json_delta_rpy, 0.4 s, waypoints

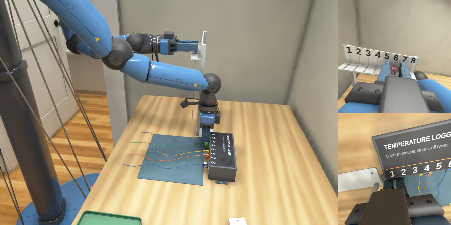R 592 -258 38, 0 0 -100, -34 -94 0, 13. L 574 -116 353, 94 -34 0, -34 -94 0, 28. Base. Camera 301 -1018 609, 17 85 -50, 98 -19 0

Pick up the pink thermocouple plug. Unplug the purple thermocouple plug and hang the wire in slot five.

{"right": {"position": {"x": -0.1, "y": 0.0, "z": -0.2}, "rotation": {"roll": -0.2, "pitch": -0.5, "yaw": 0.8}, "grip": 0.00}, "left": {"position": {"x": 0.1, "y": 0.0, "z": 0.1}, "grip": 0.00}, "base": {"forward": 0.2, "left": -0.5, "turn_left": 0.0}}
